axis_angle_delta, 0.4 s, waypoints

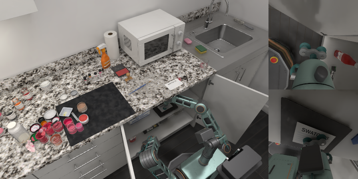R 629 -126 540, 6 4 -100, 61 -79 0, 0. L 386 312 440, 8 32 -94, 100 -7 7, 40. Camera -172 627 1921, 61 -33 -72, -52 -85 -5

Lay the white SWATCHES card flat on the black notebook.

right position: 0.0 0.0 -0.6; rotation: 0.92 -0.33 -0.20 0.1
left position: 0.0 0.0 0.0
